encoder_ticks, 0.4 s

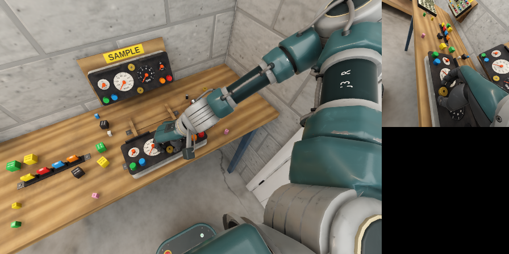R joints 112 50 -144 130 37 -23 55, 399 -82 68, 1 0 -100, 57 82 1, 29, tips 15 25 124, 23 69 126, 6 69 126, -10 41 64, -21 40 59. Torso joints 738. Base. Camera 118 -35 599, 52 -24 -82, -43 -90 0
3323,2616,408,3530,2472,1789,2672,29,15,25,124,23,69,126,6,69,126,-10,41,64,-21,40,59,738,0,0,2048

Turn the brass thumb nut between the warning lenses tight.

3363,2585,362,3478,2834,1913,2219,28,15,25,124,23,69,126,6,70,126,-10,41,65,-21,39,60,738,0,0,2048
